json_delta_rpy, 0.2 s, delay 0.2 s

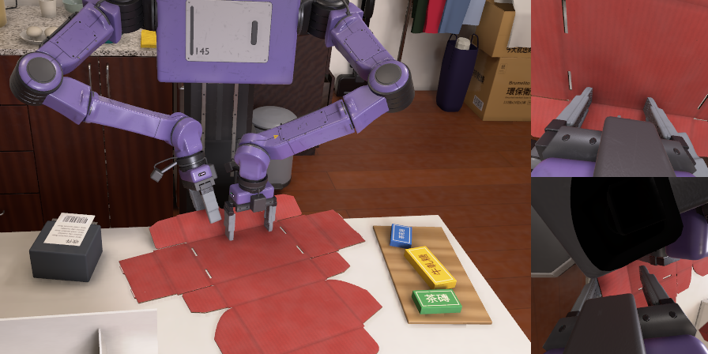R 316 -47 44, 33 30 -89, 86 30 42, 69. L 337 51 15, 1 0 -100, 33 -94 0, 93. Base. Camera 1526 -122 873, -85 14 -51, 13 99 7

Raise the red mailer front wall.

{"right": {"position": {"x": 13.1, "y": 4.4, "z": 8.6}, "rotation": {"roll": -0.8, "pitch": 2.1, "yaw": -0.2}, "grip": 0.55}, "left": {"position": {"x": 0.0, "y": -0.2, "z": -0.3}, "grip": 1.00}}
